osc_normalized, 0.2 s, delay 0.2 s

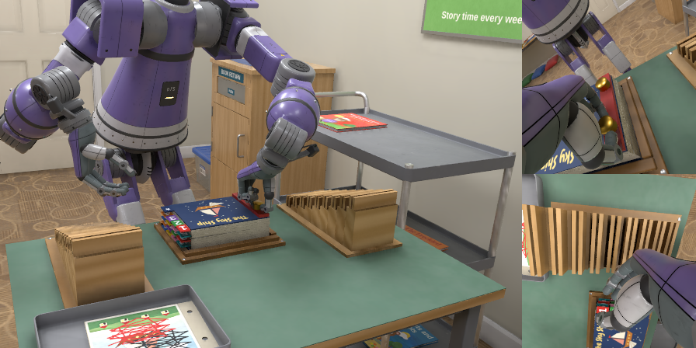R 365 -309 181, 64 64 -42, -30 -30 -91, 28, tips 15 26 125, 21 68 126, 4 69 125, -12 69 121. L 435 -13 72, 1 -1 -100, 100 -6 1, 11, tips 18 -28 106, 18 -64 108, 6 -44 69, -10 -40 61. Base. Camera 1292 -787 538, -70 64 -31, 66 75 4

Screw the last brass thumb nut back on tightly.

[0.000, 0.000, 0.000, 0.000, 0.000, 0.000, 0.41, 0.000, 0.000, 0.000, 0.000, 0.000, 0.000, 0.000, 0.000, 0.000, 0.000, 0.000, 0.000, 0.003, 0.005, -0.006, 0.009, -0.007, -0.704, 1.00, 0.000, 0.000, 0.000, 0.000, 0.000, 0.000, 0.000, 0.000, 0.000, 0.000, -0.001, -0.009, 0.000, 0.000, 0.000]
